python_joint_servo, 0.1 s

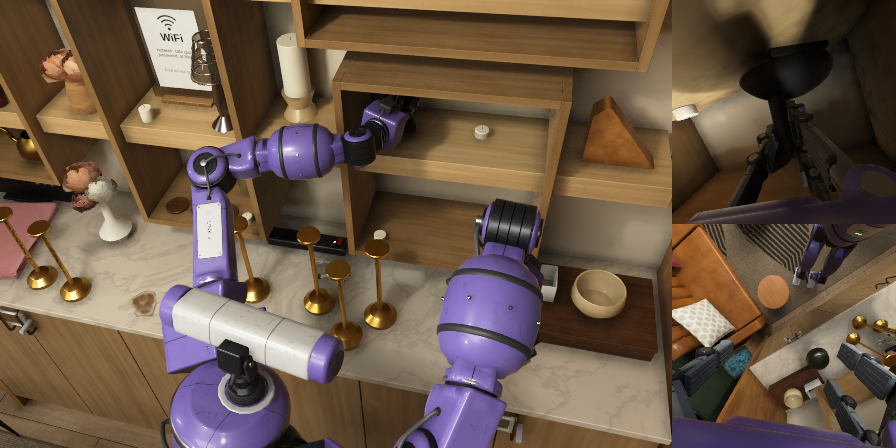R joints 166 69 -118 81 -40 112 -141, 407 -197 1550, 0 0 -100, 0 100 0, 128. L joints 140 90 -114 101 -141 62 -107, 677 457 1526, 86 50 -14, -47 86 17, 20. Torso joints 537. Camera -45 -620 2422, 29 64 -71, 87 -49 -8
right.servo_j([2.895, 1.205, -2.060, 1.412, -0.695, 1.948, -2.459])
right.gripper.move(0.128)
left.servo_j([2.441, 1.578, -1.997, 1.759, -2.468, 1.091, -1.874])
left.gripper.move(0.020)
torso.move(0.537)

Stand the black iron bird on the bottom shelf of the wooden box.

right.servo_j([2.895, 1.207, -2.061, 1.414, -0.695, 1.948, -2.458])
left.servo_j([2.448, 1.577, -1.990, 1.754, -2.455, 1.092, -1.883])
left.gripper.move(0.000)
